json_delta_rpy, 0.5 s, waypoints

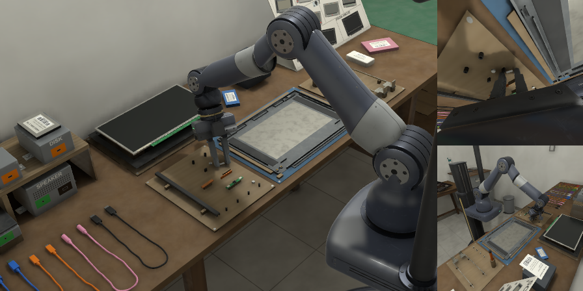R 533 60 822, -36 23 -91, -54 -84 0, 20. Camera -263 1010 1816, 51 -61 -60, -80 -60 -7

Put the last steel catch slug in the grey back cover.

{"arm": {"position": {"x": -0.2, "y": 0.1, "z": 0.1}, "rotation": {"roll": 0.1, "pitch": -0.4, "yaw": -0.1}, "grip": 0.11}}
